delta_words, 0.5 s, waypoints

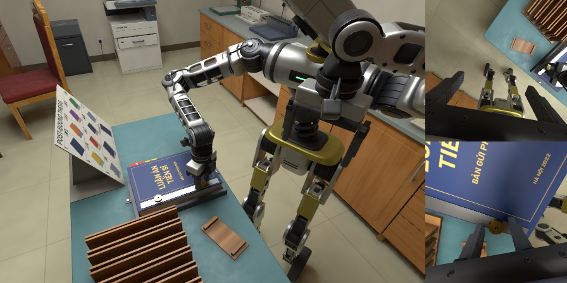R -31 675 589, 0 100 0, 54 0 84, 42. L 203 322 375, 0 100 0, -77 0 63, 110. Base. Camera 755, 0 64 77, 100 -1 0

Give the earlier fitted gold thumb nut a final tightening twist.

R left 15 up 37 near 7 ccw 3 B500500500
